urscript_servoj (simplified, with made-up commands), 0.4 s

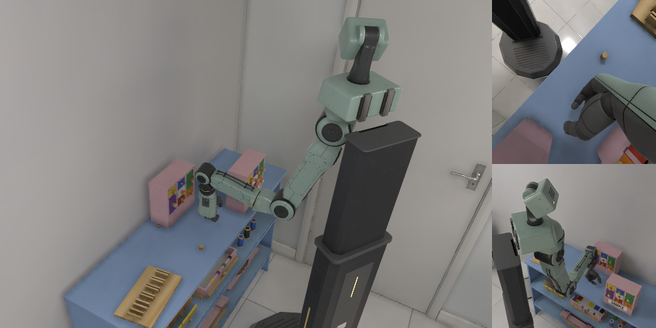R joints -38 12 89 -9 -104 -92, 470 208 66, 42 -58 -69, -46 53 -72, 18, tips 20 30 148, 20 82 150, 8 52 89, -13 49 79. Torso joints 756. Base. Camera -850 931 1375, 69 -44 -57, -49 -87 8
servoj([-0.6700, 0.2136, 1.5591, -0.1607, -1.8149, -1.6083])
rq_move(215)
set_thumb([0.020, 0.030, 0.148])
set_index([0.020, 0.082, 0.150])
set_middle([0.008, 0.052, 0.089])
set_ring([-0.013, 0.049, 0.079])
set_torso([0.756])
set_base([0.000, 0.000, 0.0000])

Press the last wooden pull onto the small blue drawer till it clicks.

servoj([-0.6313, 0.2034, 1.5977, 0.0677, -1.8141, -1.3843])
set_thumb([0.020, 0.031, 0.148])
set_middle([0.008, 0.051, 0.089])
set_ring([-0.013, 0.049, 0.080])
